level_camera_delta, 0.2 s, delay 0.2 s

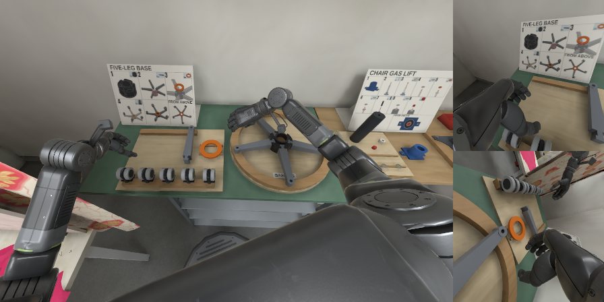R 62 522 505, -17 89 42, -94 -1 -34, 47, tips 15 16 124, 21 77 125, 4 78 125, -13 77 122, -28 80 110. L -363 482 359, 34 89 30, 64 1 -77, 60, tips 15 -9 124, 21 -85 126, 4 -84 125, -12 -85 122, -28 -87 109. Base. Head -20 54. Camera 650, 0 81 58, 100 0 0

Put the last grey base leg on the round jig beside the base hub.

R398508467499517499487t500503501i500498501m500497500r500498500l500497500 L500500500500500500501t500500500i500499500m500500500r500500500 B500500500
